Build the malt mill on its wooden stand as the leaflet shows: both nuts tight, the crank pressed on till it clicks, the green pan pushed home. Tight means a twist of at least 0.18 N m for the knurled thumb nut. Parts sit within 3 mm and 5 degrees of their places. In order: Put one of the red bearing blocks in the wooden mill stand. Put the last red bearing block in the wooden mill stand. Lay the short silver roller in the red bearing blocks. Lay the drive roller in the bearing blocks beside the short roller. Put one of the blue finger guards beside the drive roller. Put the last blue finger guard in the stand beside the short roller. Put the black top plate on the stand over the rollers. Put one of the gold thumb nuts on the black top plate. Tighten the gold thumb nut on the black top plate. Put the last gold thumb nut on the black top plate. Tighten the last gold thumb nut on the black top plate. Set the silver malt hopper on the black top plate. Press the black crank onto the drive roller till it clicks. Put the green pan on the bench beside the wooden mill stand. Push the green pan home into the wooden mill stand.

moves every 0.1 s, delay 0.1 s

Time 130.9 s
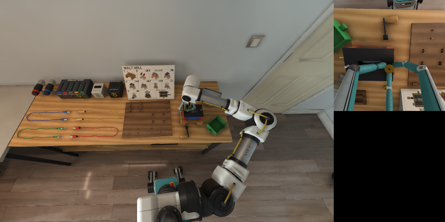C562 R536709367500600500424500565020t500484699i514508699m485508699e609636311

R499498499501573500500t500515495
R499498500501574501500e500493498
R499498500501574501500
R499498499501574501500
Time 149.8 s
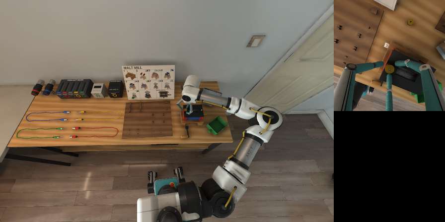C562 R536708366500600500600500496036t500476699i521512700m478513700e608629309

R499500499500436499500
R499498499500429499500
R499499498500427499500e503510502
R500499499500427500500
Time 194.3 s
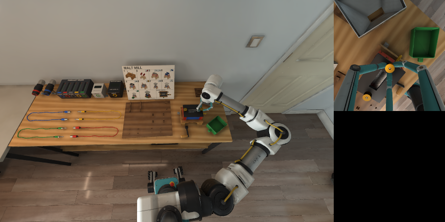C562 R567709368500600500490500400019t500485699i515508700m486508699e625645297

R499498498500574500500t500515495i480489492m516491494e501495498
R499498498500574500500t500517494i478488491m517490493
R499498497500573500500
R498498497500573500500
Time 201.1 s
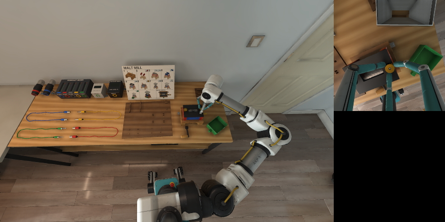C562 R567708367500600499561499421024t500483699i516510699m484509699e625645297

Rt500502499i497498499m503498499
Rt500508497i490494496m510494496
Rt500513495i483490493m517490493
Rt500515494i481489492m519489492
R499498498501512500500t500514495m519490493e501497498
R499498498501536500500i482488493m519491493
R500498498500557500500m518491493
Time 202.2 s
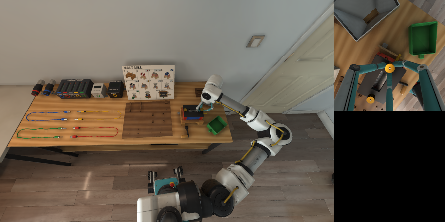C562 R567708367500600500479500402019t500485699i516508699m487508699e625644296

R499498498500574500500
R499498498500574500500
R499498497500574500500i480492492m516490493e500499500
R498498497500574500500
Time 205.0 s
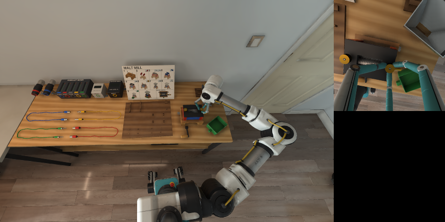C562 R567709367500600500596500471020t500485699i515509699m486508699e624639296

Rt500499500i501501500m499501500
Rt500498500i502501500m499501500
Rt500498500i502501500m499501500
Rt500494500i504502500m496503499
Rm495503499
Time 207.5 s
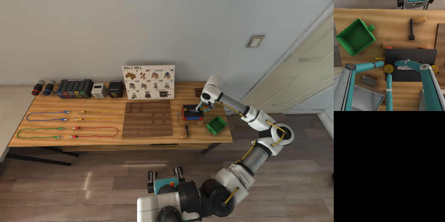C562 R567709367500600500404500528036t500476699i521512699m479512699e625643296

R499498499500426500500
R499499499500426500500e500501500
R499499499500426500500
R499498498500427500500
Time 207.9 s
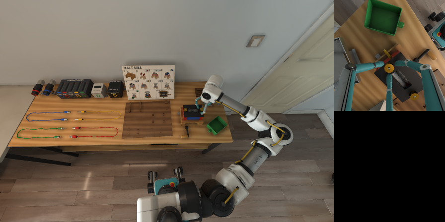C562 R567709367500600500417499444036t500476699i521512699m479512699e625643296

R499499498500426500500
R499499499500426500500e500504501
R499498499501426500500
R499498499501427500500
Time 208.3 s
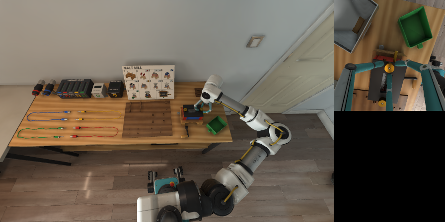C562 R567709367500600499489499401036t500476699i521512699m479512699e625645297

R499498499500431500500t500501500i498499500m502499500e501501499
R499499499500451500500t500504500i496498500m504498500
R499498499500473500500m504498500
Rt500503500i496498500m504498500
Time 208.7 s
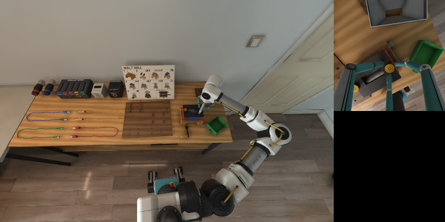C562 R566709367500600500557500418030t500478699i518511699m481511699e625645297

Rt500503500i496498500m504498500
R499499499t500503501i496498500m504498500
Rt500503501i501500500m504498500
Rt500504501i501500500m500500499
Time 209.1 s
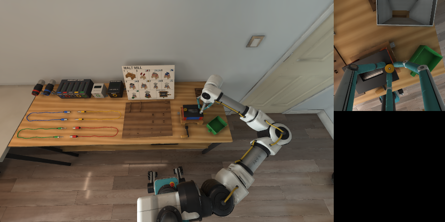C562 R567709368500600500561500421023t500482699i516509700m485509700e625645297

Rt500506500
Rt500502499i497498499m502498499
Rt500506497i490494497m511493497
Rt500512495i483490493m518489494
R499499499500504500500t500515494i480488492m521488492
R499498499500522500500
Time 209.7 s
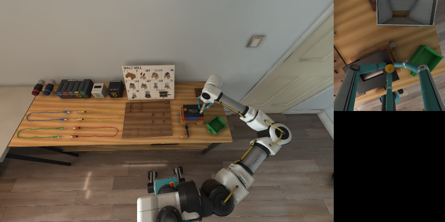C562 R566709367500600500561500421020t500485699i515509699m486508699e625645297

R499498499500543500500i481489493
R500498499500558500500
R500498499501565500500m518487493e501499499
R499498499500567499500
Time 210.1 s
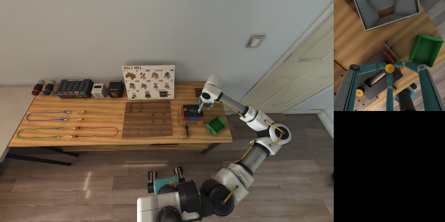C562 R567709367500600499516499401019t500485699i515508699m487509699e625645297

R499498498500567499500
R499498498500567500500i480491493e501497498
R499498498500567500500
R499498498500567500500
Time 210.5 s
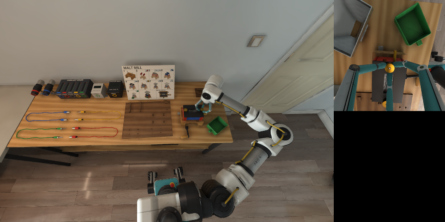C562 R567708367500600500441500419019t500484699i515508699m487508699e625643295

R499498498500567500500e500499500
R499498498500567500500
R499498498500567500500e500496499
R498498498500567500500
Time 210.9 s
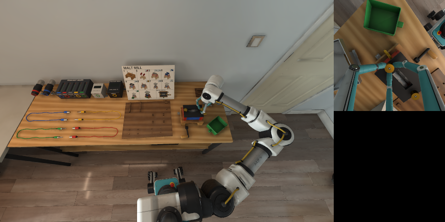C562 R567708366500600500401500485019t500484699i514509699m486508699e625642295

R498498498500567499500
R498498498500567499500
R498498499500567500500e500499500
R498498498500567500500
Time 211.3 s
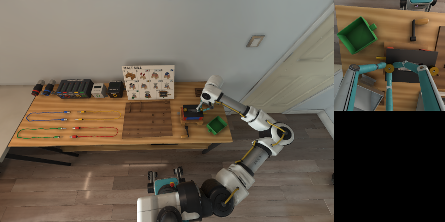C562 R567709367500600500420500560019t500484699i514509699m486508699e625642296

R498498498500565500500t500515495i483490493e500495499
R498498499500558500500
R498498499500550500500
R498498499500545500500
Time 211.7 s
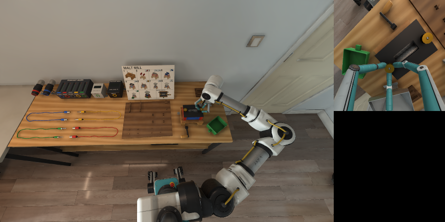C562 R567709367500600500488500599019t500484699i514509699m486508699e624641296

R498498499500542500500
R497498499501542500500
R497498499501539500500e501498499
R498498499500528500500
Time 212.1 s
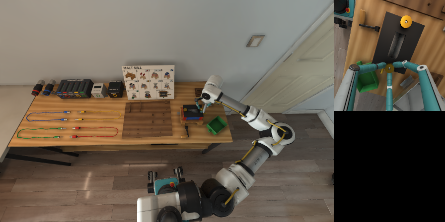C562 R566709367500600500531500595019t500484699i515508699m487509699e624641296

Ri482491493m518486492
hold
Ri480493493
hold
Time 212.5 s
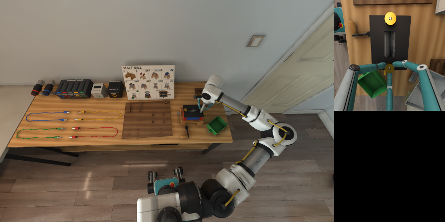C562 R567708366500600500548500588019t500485699i516507699m487508699e624639295

hold
R497498500501516500500
R497498500501532500500
R497498500501544500500
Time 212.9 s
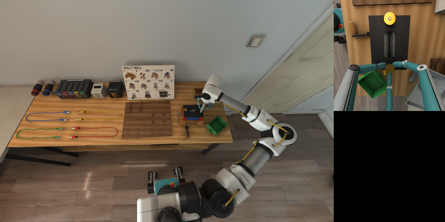C562 R567708366501600500556500583019t500485699i515508699m486508699e624639295

R497498500501548500500e501497499
R498497500500549500500
R498497500500546500500t500514496i478495493m518486492
R498498501501533500500
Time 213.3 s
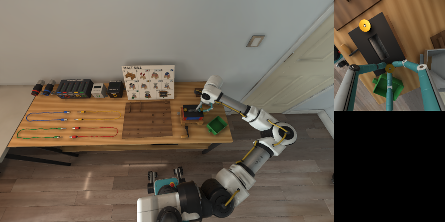C562 R566709367501600499591500541019t500485699i517506699m488509699e624639296

R498498501501518500500i476497492m515483492
hold
Rt500513496i475498492m515482492
hold
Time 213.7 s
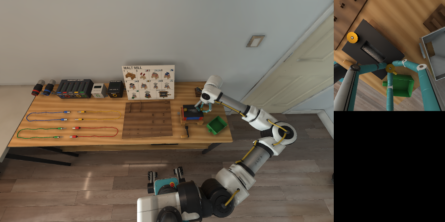C562 R566709367501600500598499520019t500486699i517506699m488509699e624639296

hold
R499498501501514500500i475499492m516482491
R499498501501528500500
R499498501500537500500i474500491e501498500
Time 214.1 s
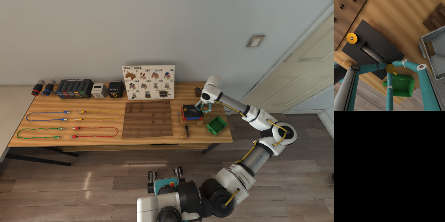C562 R566709367501600500599499512019t500486699i517506699m488508699e624639296

R500498501500538500500
R500498500500528500500i475502492m515481491
hold
Rt500512496i477504493m514477491
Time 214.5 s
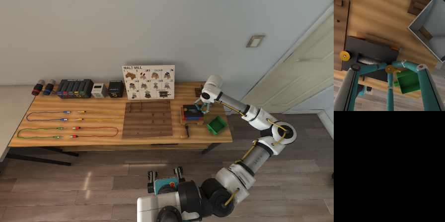C562 R566709368500600500597500474018t500486699i515504698m487511699e624639296

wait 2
Rt500509497i486498496m511482494
Rt500503499i494501499m504494498
Rt500499500i500501500m499500500
Rt500499500i501502500m498501500
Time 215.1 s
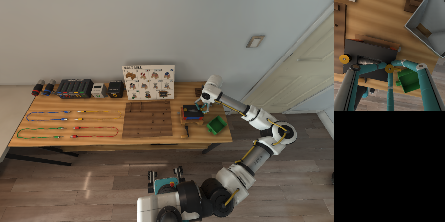C562 R567709368500600500596500472020t500485699i517503699m487512699e624639296

Rt500499500i501502500m498501500
Rt500498500i501502500m498501500
Rt500494500i504505500m495502500
Rt500493500i504507500m495500500
Rm495499500
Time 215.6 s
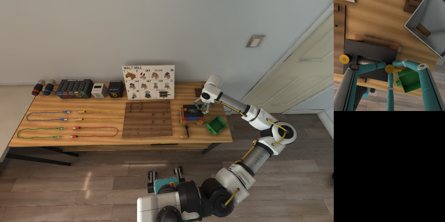C562 R567709368500600500596500472030t500480699i520507699m483514699e624639296

Ri500503501
R499498499500497500500
R499498499500478500500
R499499498500457500500e501502500
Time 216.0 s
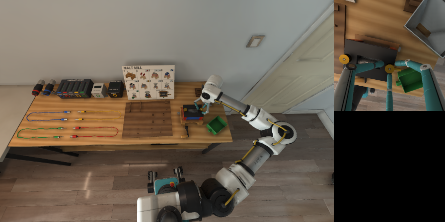C562 R567709368500600500597500474035t500476699i521512700m479513700e624639296

R499499498500441500500
R499499499500435500500
R499498499500433500500e501503500
R499499499500433500500
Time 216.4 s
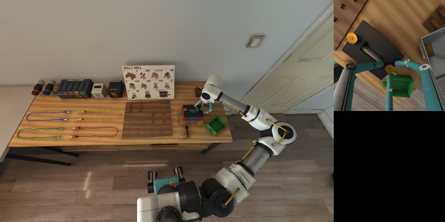C562 R567709367500600500592500540035t500476699i521512700m479513700e624640296

R499499499500433500500
R499499499500432500500
R499498499500432500500e501504500
R499498499500432500500
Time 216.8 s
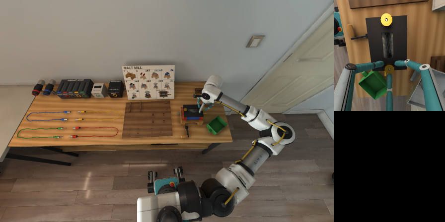C562 R566709367500600500535500594035t500476699i521512700m479513700e625641296

R499498498500433500500
R499499499500433500500e501504500
R500499499500433500500
R500499499500432500500e501501499
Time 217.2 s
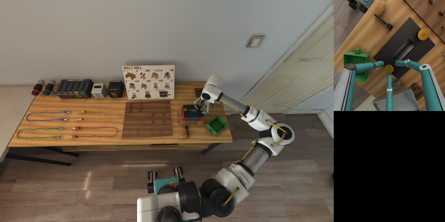C562 R566709367500600500458500591035t500476699i521512700m479513700e625641296

R499498499500432500500
R499498498500436500500t500502501i497499500m502498500
R499499499500455500500t500504501i495497500m504497500
R499499499500476500500t500504500m504497500
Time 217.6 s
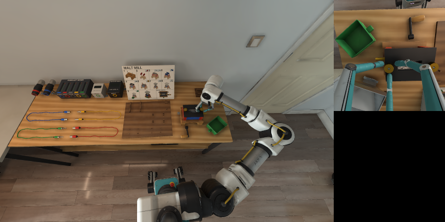C562 R567709367500600500406500535033t500477700i519511700m480512700e625643296

Rt500506500i496497500m504497500
Rt500506500i496497500m504497500
Rt500505500i495498500m504498500
Rt500500499i499500500m501500500
